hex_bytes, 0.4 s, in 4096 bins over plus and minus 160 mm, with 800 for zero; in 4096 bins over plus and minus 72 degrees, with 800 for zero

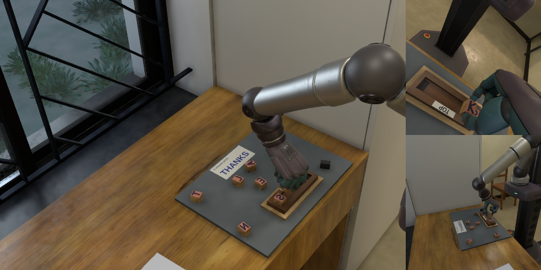R 153 962 925, -12 99 10, 75 16 -64, 12, tips 15 27 124, 15 64 125, 7 45 65, -10 42 58, -21 41 52. Camera 1040, -4 65 76, 100 6 0

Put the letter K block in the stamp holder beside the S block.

80180B84F800800800FFF800800800800800800800800800800800800800800800
